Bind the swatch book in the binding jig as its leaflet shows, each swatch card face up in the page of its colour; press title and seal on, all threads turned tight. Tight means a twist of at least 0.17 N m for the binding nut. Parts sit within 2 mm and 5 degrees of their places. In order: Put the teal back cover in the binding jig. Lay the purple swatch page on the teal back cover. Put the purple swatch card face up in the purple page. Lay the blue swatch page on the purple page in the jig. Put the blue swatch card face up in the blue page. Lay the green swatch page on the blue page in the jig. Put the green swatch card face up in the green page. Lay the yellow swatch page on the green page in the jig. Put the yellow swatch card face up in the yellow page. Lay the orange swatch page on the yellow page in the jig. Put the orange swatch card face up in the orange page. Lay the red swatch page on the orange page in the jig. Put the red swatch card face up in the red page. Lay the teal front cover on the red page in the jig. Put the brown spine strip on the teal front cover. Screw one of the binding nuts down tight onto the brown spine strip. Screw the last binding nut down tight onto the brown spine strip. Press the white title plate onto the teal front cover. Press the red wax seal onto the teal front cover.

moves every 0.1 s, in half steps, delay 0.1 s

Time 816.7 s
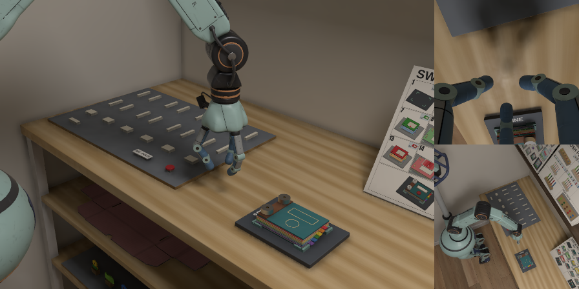C526 R504627483500600499599500516040t500472646i524513647m476514646e449498470

R420508565499412502500
R421510563499412502500
R421510562501412502500
R421510563501410502500
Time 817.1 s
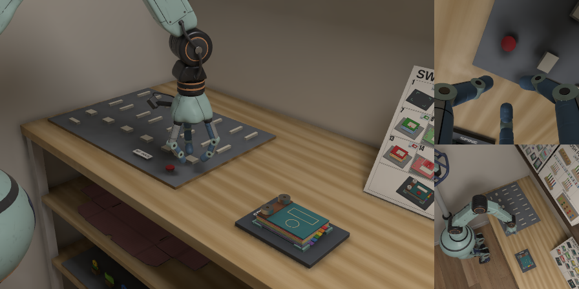C526 R486629497500600499567501574040t500472646i524513647m476514646e441495477

R420510565499410502500
R423510562499416502500
R433508554502430501500
R445506543502444501500
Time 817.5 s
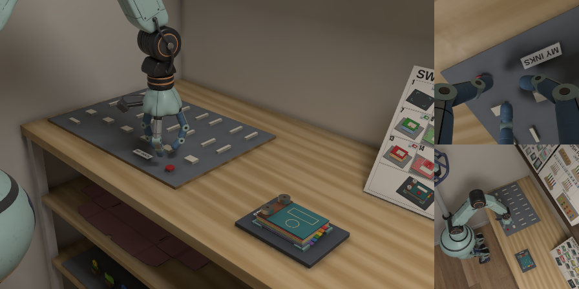C526 R469631511500600499506501600040t500472646i524513647m476514646e434493484

R458504534499458502500
R471504521499472502500
R487502511500486500500
hold
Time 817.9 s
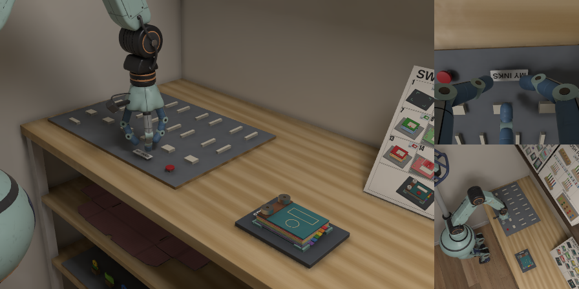C526 R459632518500600499472501596040t500472646i524513647m476514646e430493489

hold
hold
hold
R492514490501500502500
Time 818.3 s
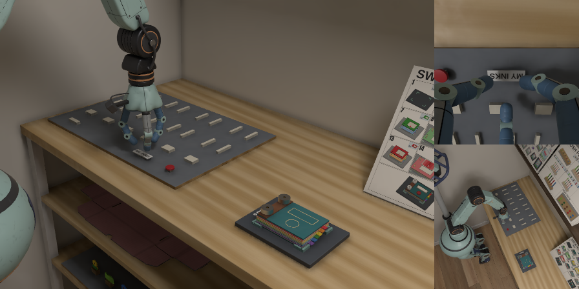C526 R459632518500600499470501595040t500472646i524513647m476514646e429493489

R484526481
R487532486
R493530494
R497522497
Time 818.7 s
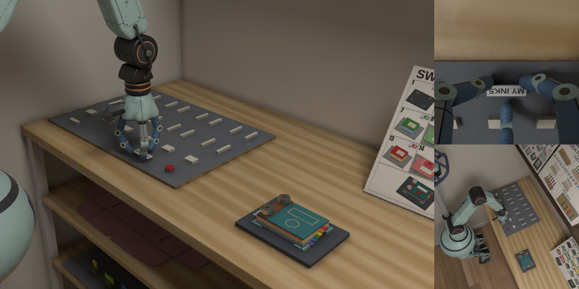C526 R456637516499600499470500595040t500472646i524513647m476514646e431495490

R499512498
hold
Ri501501501
Rt500500501m500500501
hold
Rt500504501i496498501m504498501
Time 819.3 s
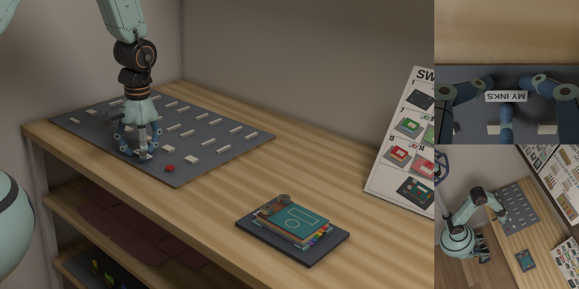C526 R456639515499600500470500595039t500472646i523514646m475514646e432496491

R500508500t500511500i491494500m510494500
hold
Rt500504498i495497498m505497498
Rt500501499i497498499m503498499
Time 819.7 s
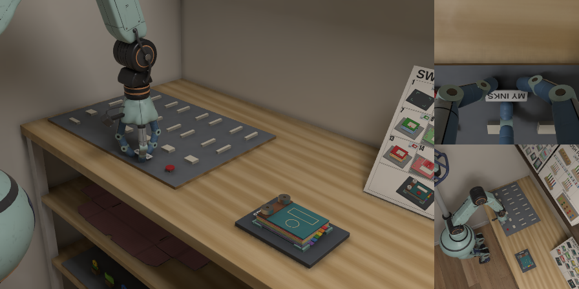C526 R456639515499600500470500595026t500480647i518510647m481511647e432496491

Rt500503499i496499499m504497499
hold
hold
hold
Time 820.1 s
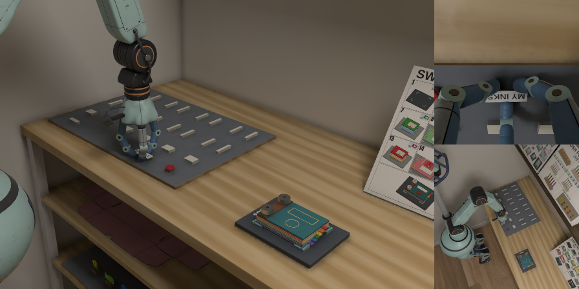C526 R456639515500600500470500595023t500482646i516509646m482511646e432496491

hold
R500502500
R500494500
R500486500i497501499
R500480500m505497498
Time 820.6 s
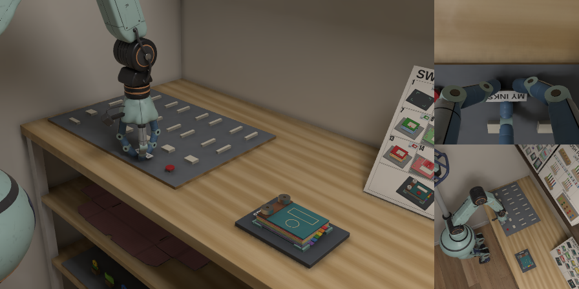C526 R456638515499600500470500595022t500482646i516508646m481510647e432496491

R498486499
R500494500
hold
R500500500
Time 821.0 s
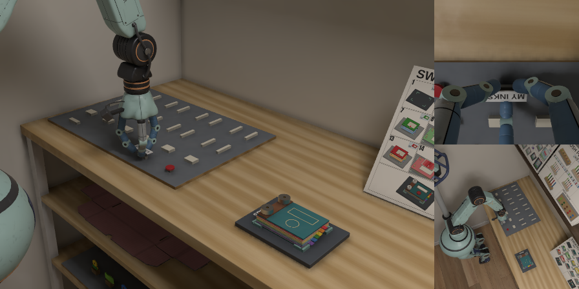C526 R456635515499600499470500595022t500482646i516509646m481510647e430494489

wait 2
R500496500
R500492500
R500488500
R503482497
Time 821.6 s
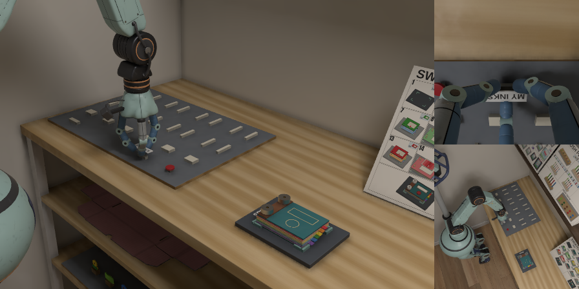C526 R456635515499600499470500595022t500482646i516509646m481510647e430493489

R513468489
R527458478
R548468459500502500500
R570486442
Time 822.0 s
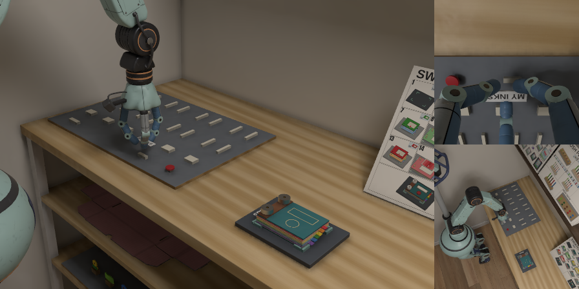C526 R459628513499600500470500595022t500482646i516509646m481510647e428490484

R582498433
R583502431
R583502431498502499500
R583500431
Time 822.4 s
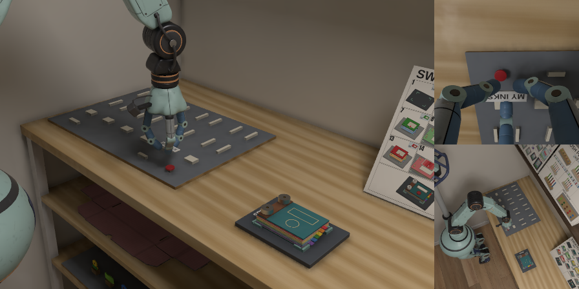C526 R476626499499600500471499596022t500482646i516509646m481510647e435491477

R583500431
R583500431
R583502429499502498500
R583502431
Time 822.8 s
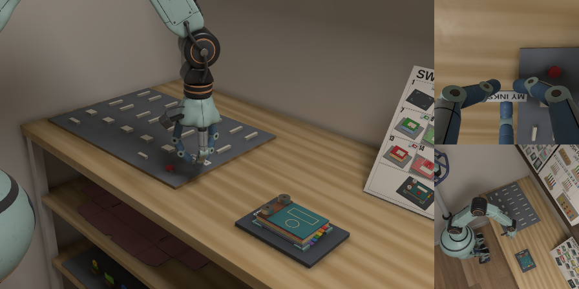C526 R494626485498600500472499596022t500482646i516509646m481510647e444495471

R582500433
R583500431500502500500
R583502431
R583502431
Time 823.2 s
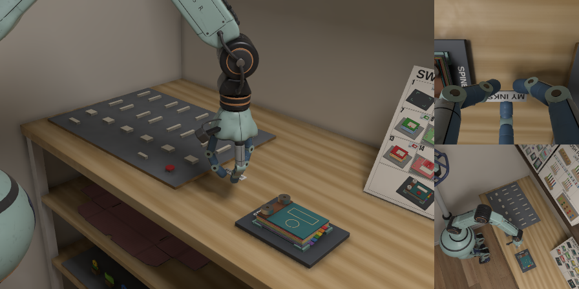C526 R513626470498600500473499596022t500482646i516509646m481510647e454501463

R582500433
R580500435499502498500
R573502437
R565502445
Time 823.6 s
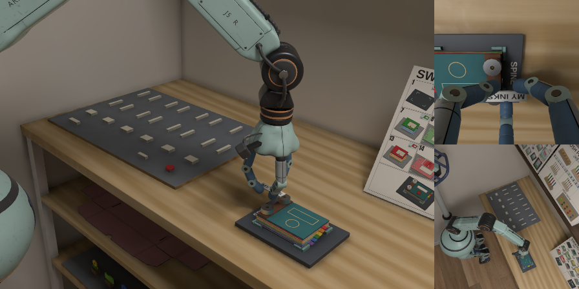C526 R531627455498600500474499597022t500482646i516509646m481510647e463511455

R550500460
R537500471
R519500484
hold
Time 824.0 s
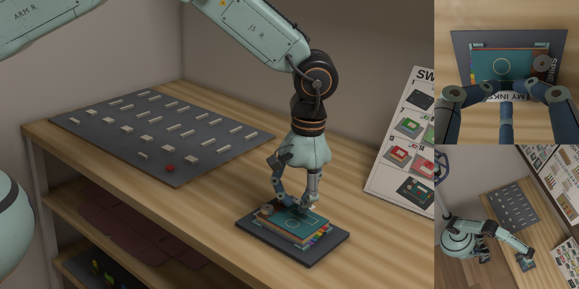C526 R543627446498600500474499597022t500482646i516509646m481510647e469519450

hold
hold
hold
R501510504
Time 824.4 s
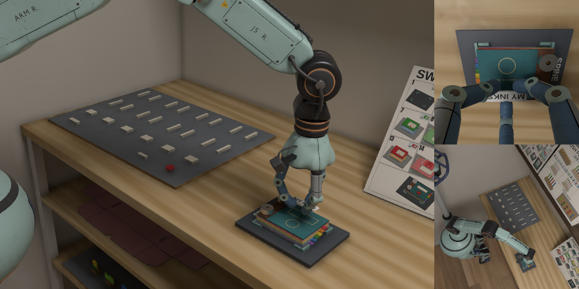C526 R543627445499600500474500597022t500482646i516509646m481510647e469520450

R500520506
R501522504
R501518502
R500514500501498498500
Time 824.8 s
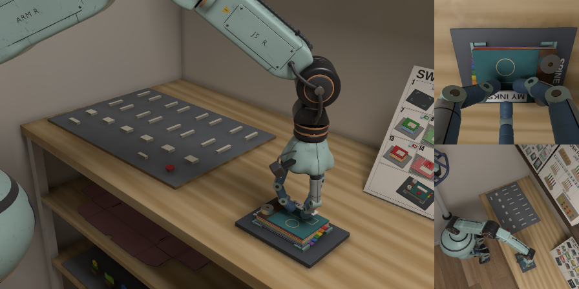C526 R543630446499600500474500597022t500482646i516509646m481510647e470522450

R500510500
R500504500500500500500
hold
hold
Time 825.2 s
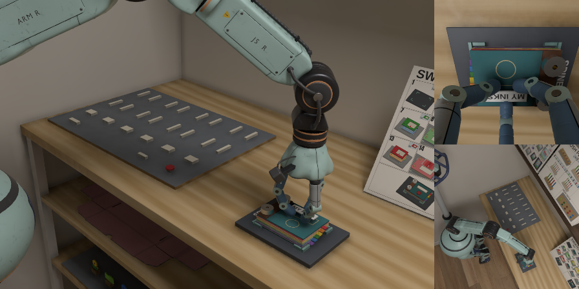C526 R544632446499600500474500596022t500482646i516509646m481510647e471522450

Rt500501500i499500500m503499499
Rt500501500i499500500m500500501
Rt500498500i502501500m498501500
Rt500495500i504503500m496502500
Rt500490500i508505500m493504499
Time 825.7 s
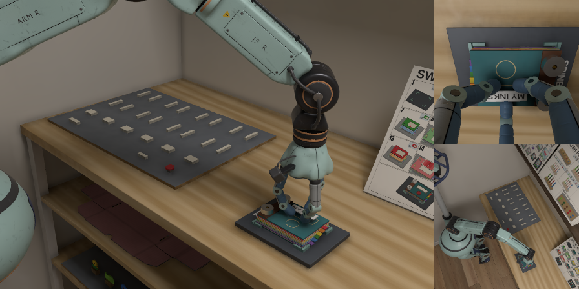C526 R544632446499600500474500596023t500482646i516509646m481511647e471522450

Rt500491500m493504499
Rm493504499
Rt500498500m499501500
hold
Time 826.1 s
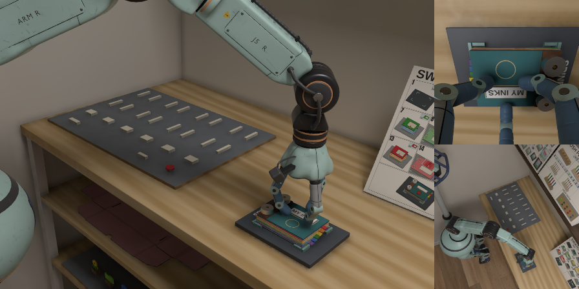C526 R544632446499600500474500596041t500472646i524513646m474514646e471523450

Rm503499500
Rm502499500
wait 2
R500496500t500505500i496498500m504498500
R500490500
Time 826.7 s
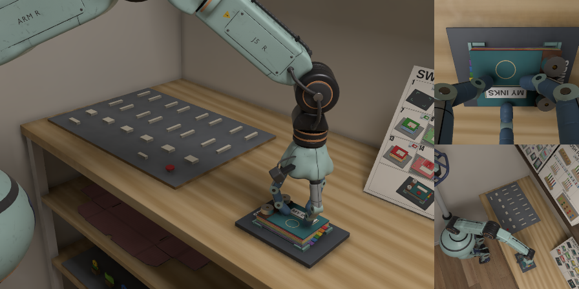C526 R544632446499600500474500596040t500472646i524514646m476514646e471523450

R501492502t500505500i496498500m504498500
R503498505t500505500i496498500m504498500
R503500505498500499500t500505500i496498500m504498500
R503500503t500505500i496498500m504498500
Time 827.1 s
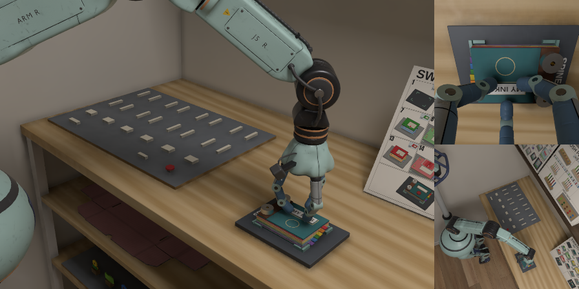C526 R544631446499600500474500596029t500478646i520511646m480512646e471522450

Rt500505500i496498500m504498500
Rt500505500i496498500m504498500
Rt500505500i496498500m504497500
Rt500505500i496497500m504497500
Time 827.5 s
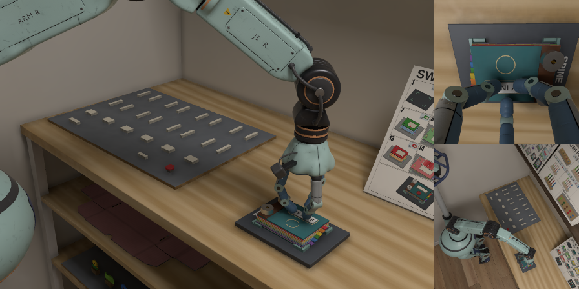C526 R544631447500600499474501596018t500485647i515509647m485509646e471522451

Rt500505500i496497500m504497500
Ri496497500m504498500
R500502500i496498500m504498500
R500506500t500506497i492496496m508496496
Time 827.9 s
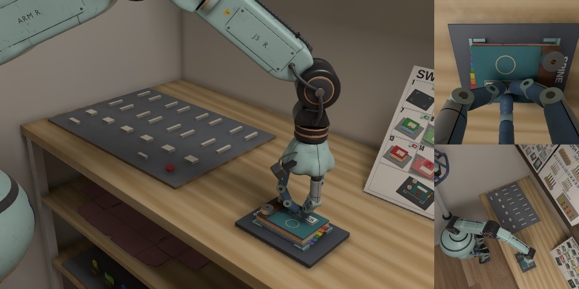C526 R544631447500600499474501596008t500490647i511506647m489506647e471522451

R500508500t500501500i498499500m502499500
R500508500t500505497i493496496m506496496
R500510500t500504498m506497497
R500512500t500507497i491495495m509495495
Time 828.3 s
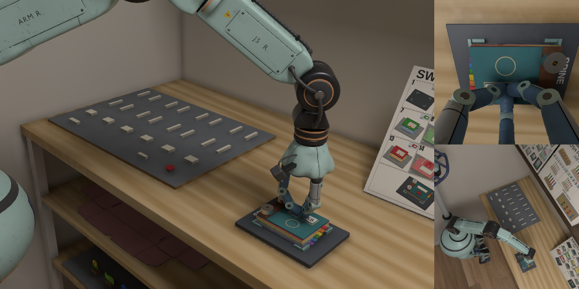C526 R544632447500600499474501596000t500493645i507504645m493504645e471523451

Rt500507497i491495495m509495495
Rt500508496i489494493m510494493
Ri490494494m510494494
Rt500507497i491494495m509494495
Rt500506497m508495495
hold
Ri492495495
Rt500505498i493496496m507496496
R499508502m506496496
R499494502t500500499i498499498m502499498
R496478505t500490501i507504501m493504501
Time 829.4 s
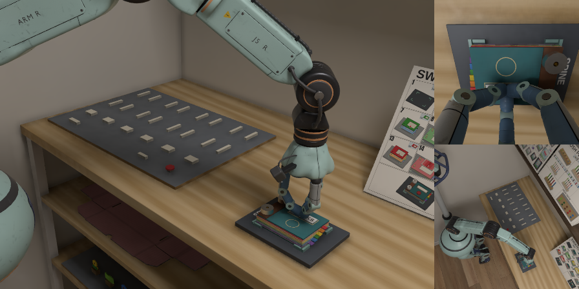C526 R544632446500600499474501596000t500493645i506504645m494504645e471523451

R478468519500494500500t500484501i513507501m487507501
R457470536500490500500i513507502m487507502
R440482552500486500500t500491501
R427494561499482502500i505503501
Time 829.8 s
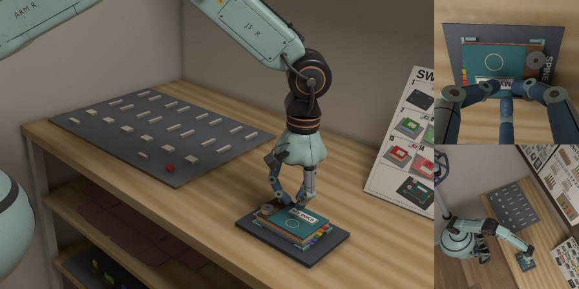C526 R539627451500600499470501595022t500480646i516509646m484509646e467516453

R422500566499482502500
R422502568500482500500
R422504568500482500500
R422504568501482502500
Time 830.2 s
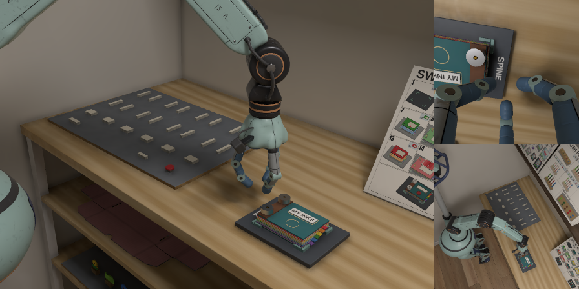C526 R523626465501600499457501590031t500477647i520512647m480511647e458505461

R422506568501480502500
R422508566499480502500
R422508566499482502500
R422508568501482502500
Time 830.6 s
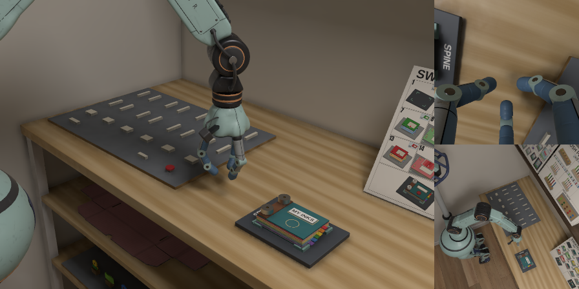C526 R505628479500600499444501583031t500477647i520512647m480511647e450499468

R422510568502482501500
R424510566502482501500
R430508560501484502500
R441506550499486502500
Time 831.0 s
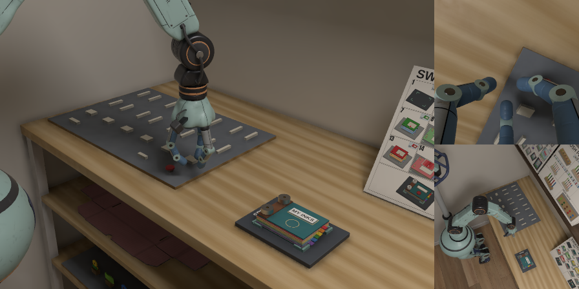C526 R488630494500600499434501575031t500477647i520512647m480511647e442495476

R454506539500488500500
R467504528502492501500
R484502514
hold
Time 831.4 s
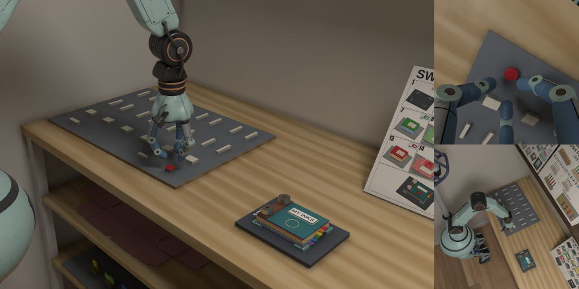C526 R477631503500600499427501569031t500477647i520512647m480511647e438494481

R500500500
hold
hold
R497512489500502500500
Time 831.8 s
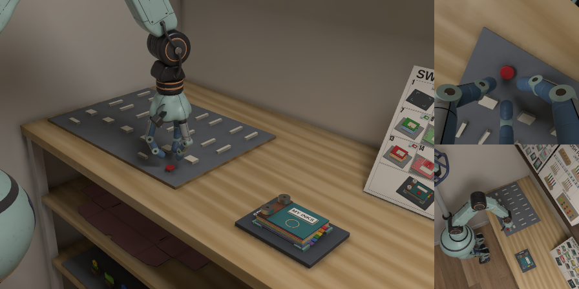C526 R476631503500600499427500568031t500477647i520512647m480511647e437494481

R493526479500504500500
R495532482500504500500
R494530490
R499520498
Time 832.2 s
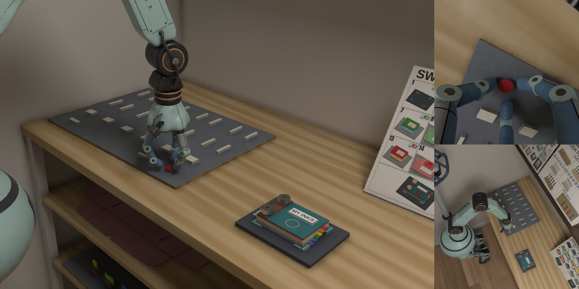C526 R475636500500600499429500570031t500477647i520512647m480511647e440496481

R501512498
hold
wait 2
Rt500511500i490494500m509495500
Rt500503499i496498499m504498499
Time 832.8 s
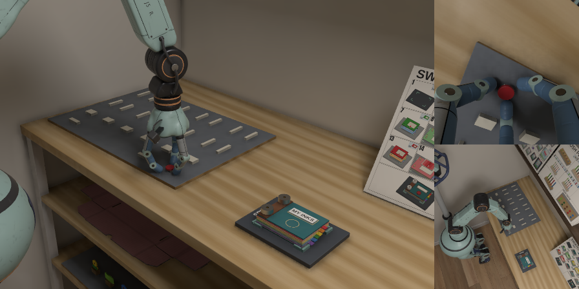C526 R475638499500600499429500570031t500477647i520512647m480511647e442498482

Rt500504500i496498500m504498500
Rt500502499i498499499
Rt500505499i496497498m505497498
hold
hold
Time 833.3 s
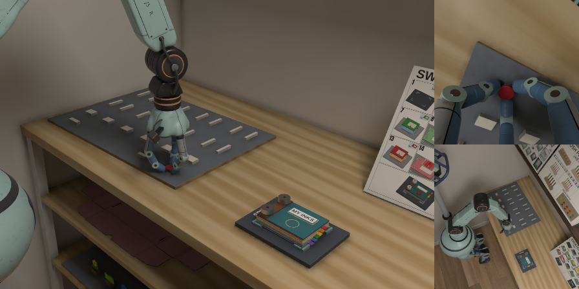C526 R475638499500600499429500570020t500482647i515509646m484509647e442498482

hold
Ri497499499
hold
hold
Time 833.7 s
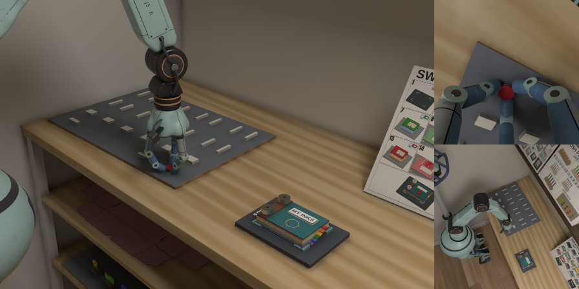C526 R475638500500600499429500570019t500483647i514508646m485509646e442498482

hold
R500494500
R500488500
R500482500
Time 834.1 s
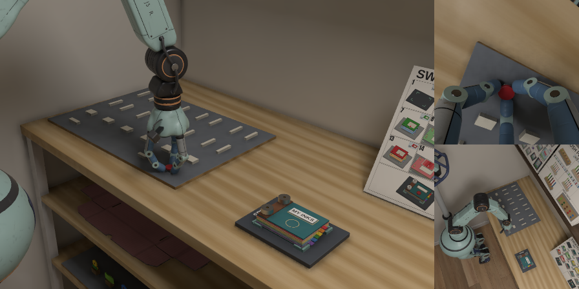C526 R475638500500600499429500570019t500483647i514509646m485509646e441497482

R500480500
R500486500
hold
hold
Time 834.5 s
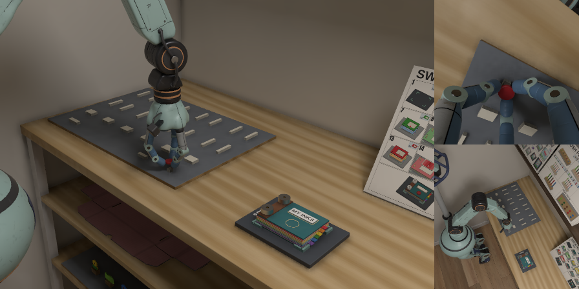C526 R475634500500600499429500570019t500483647i514509646m485509646e439495480

R500498500
R500492500
R500488500
R502482499
R511470489
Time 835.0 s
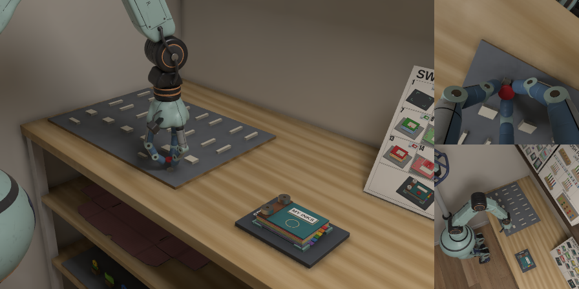C526 R475633500500600499429500570019t500483647i514509646m485509646e438494480

R525462476
R546472454
R564488439
R573498429
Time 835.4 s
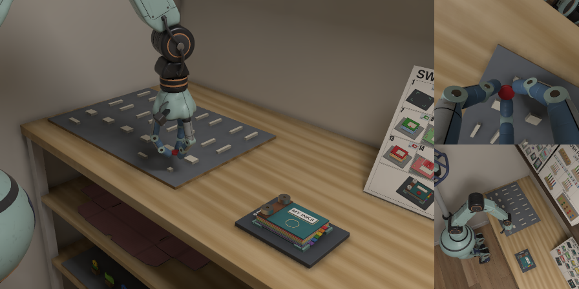C526 R481626494500600500429500570019t500483647i514509646m485509646e437491475

R578500428
R576502427498500499500
R576500427
R576500427
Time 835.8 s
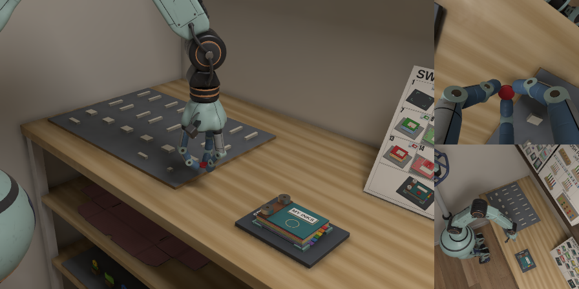C526 R498626479499600500429500570019t500483647i514509646m485509646e445495468

R574500427
R576500427
R576500427
R576500427497502497500
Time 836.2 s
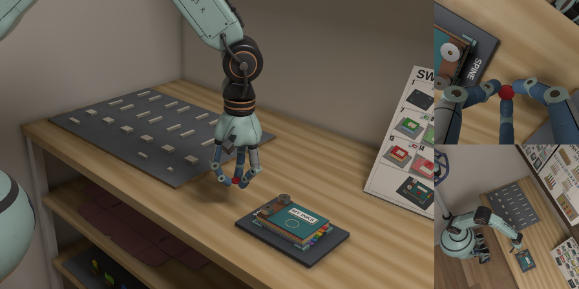C526 R515626463499600500429499570019t500483647i514509646m485509646e454501460

R574500427
R567500435
R559500443
R545500456
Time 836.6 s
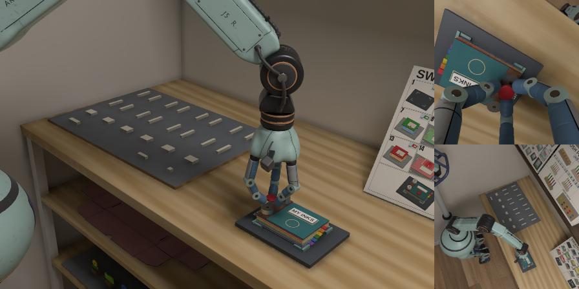C526 R531626447500600499429501571019t500483647i514509646m485509646e463510452

R531500471
R517500484
hold
hold
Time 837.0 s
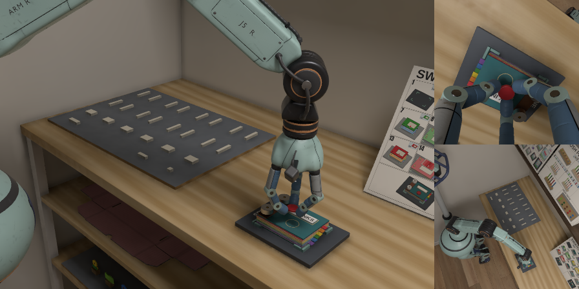C526 R538626440500600499429501571019t500483647i514509646m485509646e466515448

hold
hold
R501512502500498500500
R501524502
